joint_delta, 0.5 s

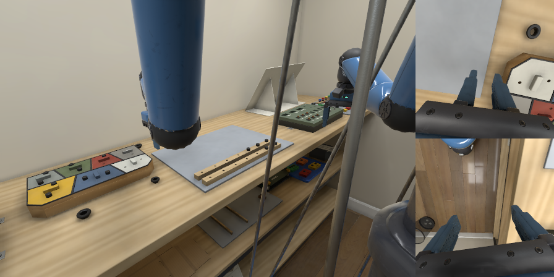R joints 20 9 103 0 -112 28, 456 -353 88, 0 0 -100, 74 67 0, 94. L joints 11 15 93 0 -107 19, 515 299 78, 1 1 -100, -50 87 0, 30. Torso joints 778. Base. Camera -189 230 364, 92 -13 -38, -16 -98 -6

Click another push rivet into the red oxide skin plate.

L296474535503489705500 B500500500
